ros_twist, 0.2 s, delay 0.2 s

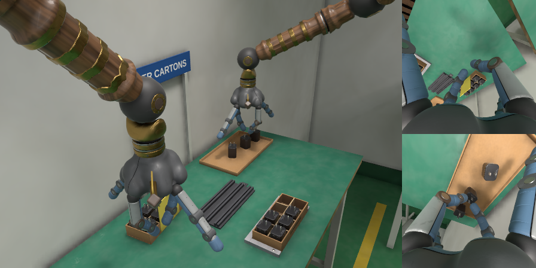R 733 -209 97, -1 0 -100, 100 2 -1, 16, tips 0 -18 179, 144 0 159, 0 17 179, -145 0 158. L 370 399 199, 0 -2 -100, -30 95 -2, 16, tips 0 18 179, 146 0 158, 0 -17 179, -146 0 157. Camera -131 642 682, 73 -52 -45, -60 -80 -4

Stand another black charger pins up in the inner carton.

right_twist: {linear: {x: 0.000, y: 0.000, z: 0.000}, angular: {x: 0.00, y: 0.00, z: 0.00}}
right_gripper: {position: 0.015}
right_thumb: {thumb_x: 0.000, thumb_y: 0.000, thumb_z: 0.000}
right_index: {index_x: 0.000, index_y: 0.000, index_z: 0.000}
right_middle: {middle_x: 0.000, middle_y: 0.000, middle_z: 0.000}
right_ring: {ring_x: 0.000, ring_y: 0.000, ring_z: 0.000}
left_twist: {linear: {x: 0.000, y: 0.000, z: 0.000}, angular: {x: 0.00, y: 0.00, z: 0.00}}
left_gripper: {position: 0.016}
left_thumb: {thumb_x: 0.000, thumb_y: 0.000, thumb_z: 0.000}
left_index: {index_x: 0.000, index_y: 0.000, index_z: 0.000}
left_middle: {middle_x: 0.000, middle_y: 0.000, middle_z: 0.000}
left_ring: {ring_x: 0.000, ring_y: 0.000, ring_z: 0.000}
